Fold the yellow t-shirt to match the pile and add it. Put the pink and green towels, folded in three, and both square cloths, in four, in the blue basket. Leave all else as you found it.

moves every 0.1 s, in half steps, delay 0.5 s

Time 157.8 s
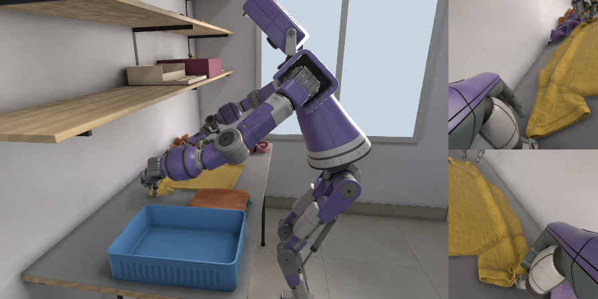C518 R450632639482598489416480449000t515540623i516555624m507545563r490543556e543556653 L420626526485595526550530419025t515482625i515428625m507456574r490460566e504566474

L532468511492508497500
L543470517492508497500
L553472525495508496500
L562474529495508496500i500499500
L571476534493508495500
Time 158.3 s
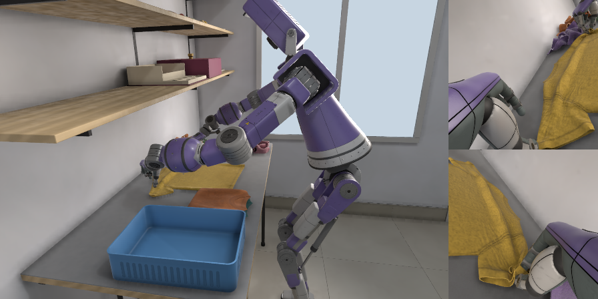C518 R450632639482598489416480450000t515540623i516555624m507545563r490543556e543556653 L423615526486596525547528417025t515481624i515426625m507456574r490460566e505561465

L578474538492508497500
L581476542492508497500
L586476546493508495500t500501500
L589476549493508495500
L589478547493508495500
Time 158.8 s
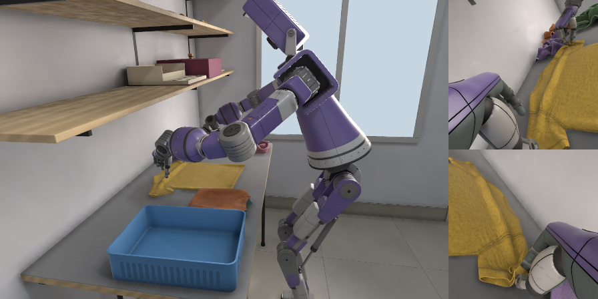C518 R450632639482598489416480449000t515540623i516555624m507545563r490543556e543556653 L438607533490598519542522412025t515481624i515425625m507456574r490460566e508556456

L591478548493508495500e497496503
L591480549493508495500e492500510
L587482548493508495500e489506517
L584484545493508495500e487512523
L580484543495508496500e485512529
